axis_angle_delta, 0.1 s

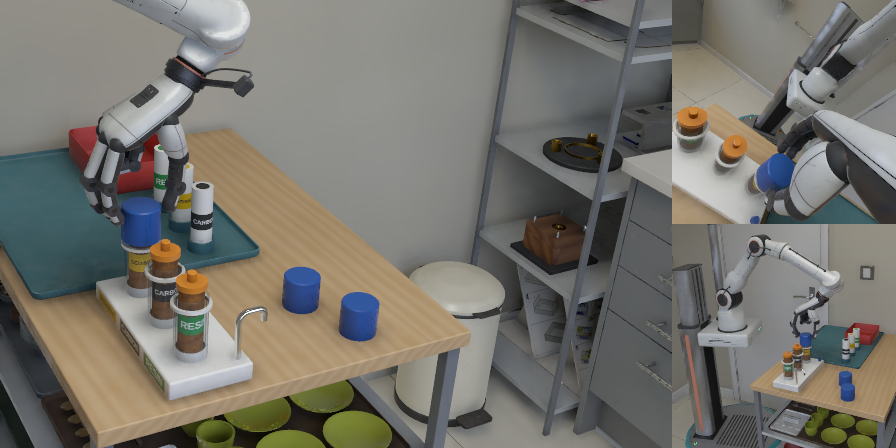R 508 -160 181, 0 -2 -100, -97 25 -1, 66, tips 22 23 177, 33 110 178, 9 111 178, -14 58 93, -31 55 84. Base. Camera -385 -1318 915, 67 58 -46, 68 -73 8

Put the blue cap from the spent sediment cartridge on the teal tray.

position: 0.0 -0.1 -0.1; rotation: 0.05 -0.02 -1.00 23.6; gripper: 6.6; thumb: 0.0 0.0 0.0; index: 0.0 0.1 0.0; middle: 0.0 0.1 0.0; ring: 0.0 0.0 0.0; little: 0.0 0.0 -0.1
base: 0.0 0.0 0.0
